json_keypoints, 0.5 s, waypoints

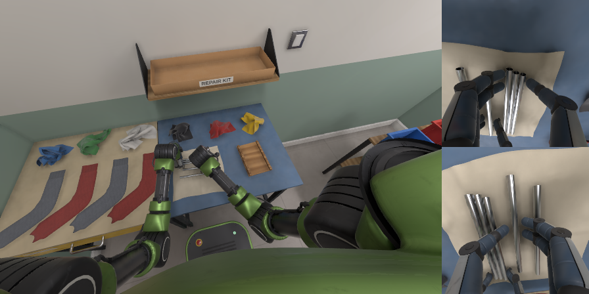R 483 -14 802, -3 0 -100, -100 9 3, 20, tips 0 -19 145, 12 18 146, -12 18 147. L 543 108 800, -1 -8 -100, 100 -6 -1, 34, tips 0 26 145, 12 -25 147, -12 -25 147. Base. Camera 100 -16 1604, 51 -12 -85, -23 -97 0
{"right": {"points": [486.2, -14.0, 921.5, 502.8, -16.2, 801.0, 463.0, -12.6, 802.1], "thumb": [0.0, -19.1, 145.5], "index": [11.5, 18.2, 146.3], "middle": [-11.5, 17.7, 146.6]}, "left": {"points": [545.1, 118.1, 919.3, 570.6, 106.4, 799.5, 516.2, 109.8, 800.0], "thumb": [0.0, 26.4, 145.3], "index": [11.5, -25.1, 146.9], "middle": [-11.5, -25.1, 146.7]}, "base": [0.0, 0.0, 0.000]}

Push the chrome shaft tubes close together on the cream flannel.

{"right": {"points": [485.9, -14.9, 917.8, 498.2, -16.3, 797.4, 466.8, -13.6, 798.3], "thumb": [0.0, -14.1, 145.5], "index": [11.5, 14.2, 146.3], "middle": [-11.5, 12.7, 146.6]}, "left": {"points": [544.2, 118.0, 919.0, 570.1, 106.3, 799.2, 515.1, 109.7, 799.6], "thumb": [0.0, 26.0, 145.4], "index": [11.5, -25.1, 147.1], "middle": [-11.5, -24.8, 147.0]}, "base": [0.4, -0.5, 0.000]}
